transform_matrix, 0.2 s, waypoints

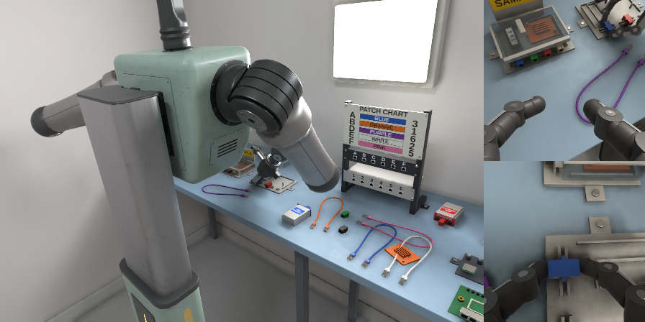R 502 225 21, 11 65 -75, 99 -1 13, 25, tips 0 -23 145, 23 90 138, 0 20 147, -23 90 138. L 339 445 165, 62 -35 -70, -49 -87 0, 34, tips 0 27 145, 23 -100 131, 0 -25 147, -23 -100 131. Base. Camera -380 -638 660, 62 67 -40, 70 -70 -9
right matrix: -0.080 0.991 0.106 0.502 0.759 -0.008 0.651 0.225 0.646 0.133 -0.752 0.021; gripper: 0.025; thumb: 0.000 -0.023 0.145; index: 0.023 0.090 0.138; middle: 0.000 0.020 0.147; ring: -0.023 0.090 0.138
left matrix: 0.614 -0.491 0.618 0.339 -0.342 -0.871 -0.352 0.445 0.712 0.005 -0.703 0.165; gripper: 0.034; thumb: 0.000 0.027 0.145; index: 0.023 -0.100 0.131; middle: 0.000 -0.025 0.147; ring: -0.023 -0.100 0.131
base: 0.000 0.000 0.000

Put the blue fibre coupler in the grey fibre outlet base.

right matrix: -0.078 0.991 0.106 0.502 0.760 -0.010 0.650 0.225 0.646 0.131 -0.752 0.021; gripper: 0.028; thumb: 0.000 -0.024 0.145; index: 0.023 0.090 0.139; middle: 0.000 0.023 0.147; ring: -0.023 0.090 0.139
left matrix: 0.614 -0.491 0.618 0.339 -0.342 -0.871 -0.352 0.445 0.712 0.005 -0.702 0.165; index: 0.023 -0.104 0.128; ring: -0.023 -0.104 0.128
base: 0.000 -0.001 0.000
